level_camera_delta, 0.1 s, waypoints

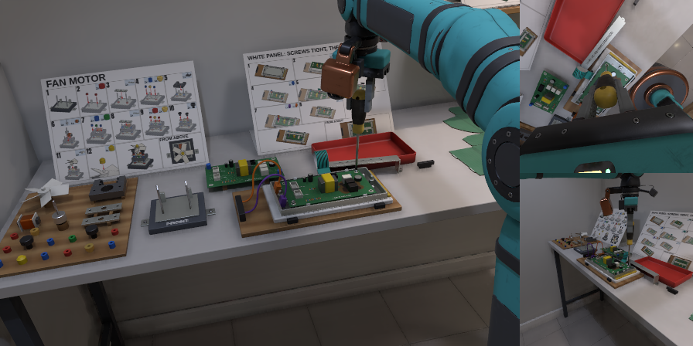R 194 349 886, 1 100 4, 86 1 -51, 31. Camera 566, -4 50 87, 100 8 0

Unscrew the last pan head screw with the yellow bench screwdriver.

R500501499499501500469
